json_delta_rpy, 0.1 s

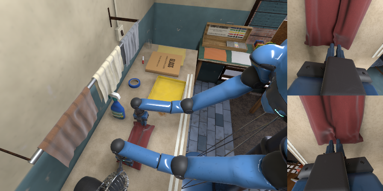R 605 -114 878, -22 1 -98, 98 -3 -22, 11. L 616 177 878, -22 1 -98, -98 3 22, 11. Base. Camera 449 448 1845, 18 -64 -75, -97 -26 -1

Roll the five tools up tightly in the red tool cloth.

{"right": {"position": {"x": 4.0, "y": 0.3, "z": 1.2}, "rotation": {"roll": -0.1, "pitch": -1.2, "yaw": 0.0}, "grip": 0.15}, "left": {"position": {"x": 4.0, "y": -0.7, "z": 1.2}, "rotation": {"roll": -0.1, "pitch": -0.9, "yaw": 0.0}, "grip": 0.15}}
